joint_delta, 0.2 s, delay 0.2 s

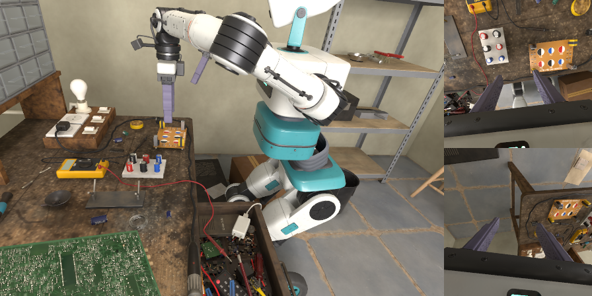R joints 10 87 17 134 -81 85 -126, 376 -302 157, 41 22 -89, 7 96 27, 87. L joints 119 24 -103 91 117 -89 64, 454 88 164, 0 0 -100, 0 -100 0, 71. Torso joints 212. Base. Camera 384 824 486, -12 -85 -51, -99 9 9

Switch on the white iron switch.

R573348326540233414563441 L447571447545434562455457 T502 B500500500
